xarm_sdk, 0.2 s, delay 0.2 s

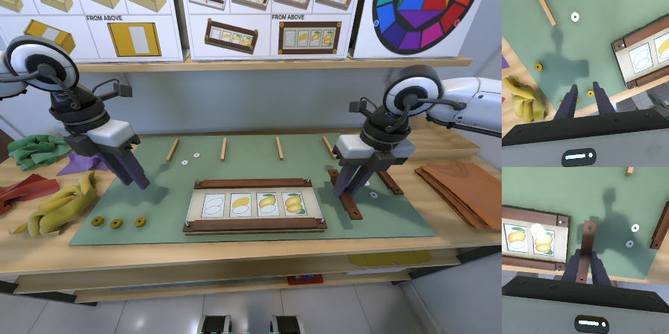R 413 -245 82, 0 0 -100, 3 -100 0, 25. L 418 291 117, 0 0 -100, -27 -96 0, 38. Base. Head 0 46. Camera 151 0 443, 70 0 -72, 0 -100 0
right.set_servo_cartesian([413.4, -244.7, 82.3, 179.8, 0.1, 1.6])
right.set_gripper_position(166)
left.set_servo_cartesian([418.5, 290.7, 116.8, 179.9, 0.2, -15.8])
left.set_gripper_position(254)
base.move(0.0, 0.0, 0.0)
head.move(0.1, 45.7)

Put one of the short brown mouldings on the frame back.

right.set_servo_cartesian([413.4, -238.6, 82.3, 179.8, 0.1, 1.6])
right.set_gripper_position(120)
left.set_servo_cartesian([418.4, 290.3, 116.8, 180.0, 0.2, -15.9])
base.move(-0.2, 0.0, 0.0)
